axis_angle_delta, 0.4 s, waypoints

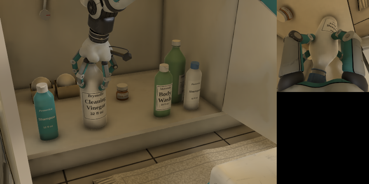R 748 251 296, 29 11 -95, -5 99 10, 77, tips 0 -46 146, 47 -15 146, 28 39 146, -27 37 146, -42 -13 145. Camera -116 456 657, 83 -36 -42, -39 -92 1

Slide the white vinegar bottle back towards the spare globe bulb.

position: 0.4 0.1 0.3; rotation: 0.94 -0.31 -0.16 0.1; gripper: 6.2; thumb: 0.0 2.0 -0.7; index: -3.1 0.9 -1.0; middle: -1.8 -2.6 -1.1; ring: 1.8 -2.1 -0.9; little: 2.5 0.8 -0.9
